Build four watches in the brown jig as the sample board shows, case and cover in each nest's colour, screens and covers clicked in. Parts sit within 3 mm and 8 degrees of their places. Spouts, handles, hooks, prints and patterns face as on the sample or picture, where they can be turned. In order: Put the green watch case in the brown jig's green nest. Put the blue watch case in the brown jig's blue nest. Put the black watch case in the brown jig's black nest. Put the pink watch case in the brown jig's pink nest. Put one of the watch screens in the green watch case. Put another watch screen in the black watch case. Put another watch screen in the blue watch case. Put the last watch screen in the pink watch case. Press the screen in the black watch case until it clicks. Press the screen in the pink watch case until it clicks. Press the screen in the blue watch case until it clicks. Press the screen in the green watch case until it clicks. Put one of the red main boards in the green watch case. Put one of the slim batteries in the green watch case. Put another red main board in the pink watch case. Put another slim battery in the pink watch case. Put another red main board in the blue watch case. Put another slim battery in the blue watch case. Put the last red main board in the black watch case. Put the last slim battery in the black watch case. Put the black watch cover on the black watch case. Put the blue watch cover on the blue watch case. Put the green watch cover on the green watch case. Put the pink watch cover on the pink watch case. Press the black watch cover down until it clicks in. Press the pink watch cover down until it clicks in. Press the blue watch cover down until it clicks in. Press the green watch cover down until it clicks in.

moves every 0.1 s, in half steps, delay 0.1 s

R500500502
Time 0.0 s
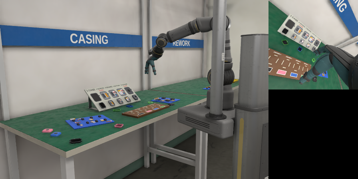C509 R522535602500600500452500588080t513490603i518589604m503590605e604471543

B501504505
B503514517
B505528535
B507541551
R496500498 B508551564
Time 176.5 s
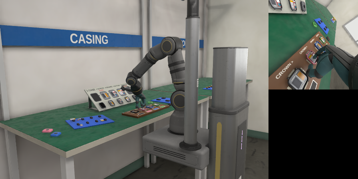C509 R506589599495600494563508577012t514522591i514557592m506536562e543497537

R500508504
R500506504
R498504504
R496502504
R496502504
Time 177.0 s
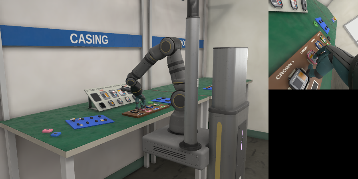C509 R506591599495600493563509577012t514522591i514557591m506536562e542497537

R496502504
R496502506
R498498504
R498494504
R500486502
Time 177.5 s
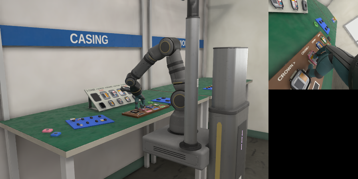C509 R505591600495600493563509577012t514522591i514557591m506536562e542498538

R500478502
hold
R500488500
hold
hold
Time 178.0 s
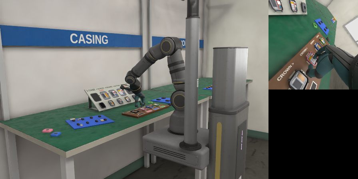C509 R505588600495600493563509577012t514522591i514557592m506536562e543497537

hold
R500500502
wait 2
R502502500
R502506498
R504510496
R504510494
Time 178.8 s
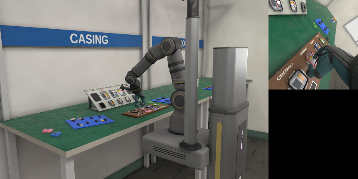C509 R505588599495600493563509577012t514522591i514557592m506536562e543497537

R504510496
R502508498
R500508502
R500508502
R500506504
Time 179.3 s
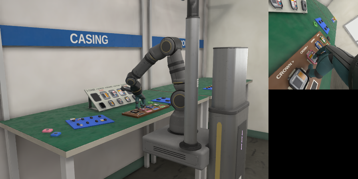C509 R505590599495600493563509577012t514522591i514557592m506536562e542497537

R498504504
R496502504
hold
R496502502
R496502502
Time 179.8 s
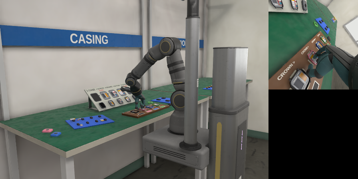C509 R505591599495600493563509577012t514522591i514557592m506536562e542498538

R496500502
R498494502
R498486502
R500478502
R500480502
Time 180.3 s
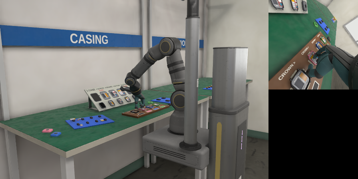C509 R505590599495600493563509577012t514522591i514557592m506536562e542498538

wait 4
R500500500
hold
hold
R508504494
R517508485
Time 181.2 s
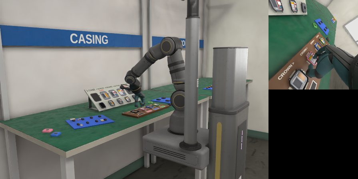C509 R505588599495600493563509577012t514522591i514557592m506536562e543497537

R525512479
R527514477
R517512483
R510510492
R504508500
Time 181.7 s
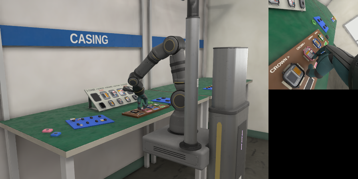C509 R509590596495600493563509577012t514522591i514557592m506536562e546496535

hold
R500504504
R498500504
R496500506
R496500506
